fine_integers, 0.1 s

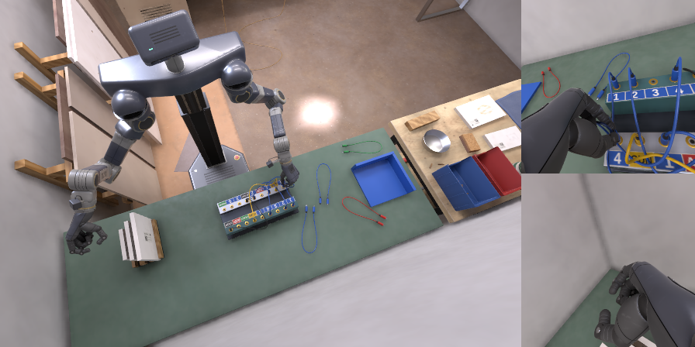R 556 -433 1285, 74 22 -64, 30 -96 1, 15, tips 17 26 106, 17 68 107, 6 44 74, -10 40 66, -22 40 59. L 478 323 962, 11 -25 -96, -91 -43 0, 0, tips 15 -36 124, 17 -54 126, 6 -44 65, -10 -42 58, -22 -41 52. Base. Camera 782 64 2131, -32 13 -94, 34 94 1
55560,-43331,128479,-27091,-4152,-12739,1478,1741,2612,10649,1723,6791,10727,645,4390,7433,-976,4019,6581,-2177,3954,5923,47797,32335,96240,25056,-15900,3503,0,1514,-3644,12406,1704,-5444,12583,630,-4421,6471,-967,-4192,5755,-2172,-4150,5174,0,0,0

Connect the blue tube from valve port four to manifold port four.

55575,-43367,128468,-27089,-4154,-12744,1508,1758,2622,10635,1734,6829,10686,645,4394,7446,-977,4025,6565,-2162,3954,5927,47713,32366,95969,25055,-15901,3499,45,1584,-4283,12199,1763,-4647,12312,626,-4420,6457,-973,-4205,5741,-2143,-4153,5165,-3,1,-3
